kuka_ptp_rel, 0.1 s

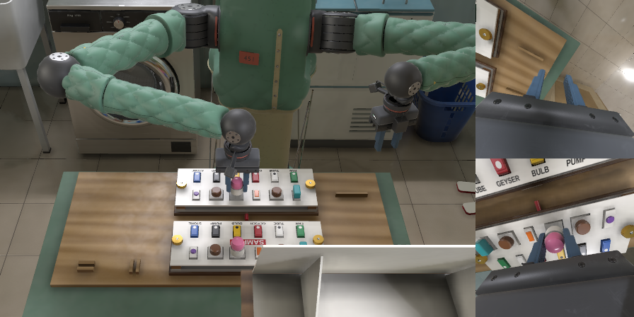R joints 104 36 -96 113 -79 87 72, 682 -50 83, 0 0 -100, 7 -100 0, 33. L joints 120 68 -101 125 108 -97 -103, 590 341 179, 0 0 -100, -34 94 0, 38. Torso joints 516. Base. Camera 1801 -2 1232, -73 -3 -68, -6 100 2

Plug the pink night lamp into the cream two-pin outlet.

R: PTP_REL {A1 -0.15, A2 -0.01, A3 -0.08, A4 0.01, A5 -0.17, A6 -0.11, A7 0.01}
R: GRIP(23.7)
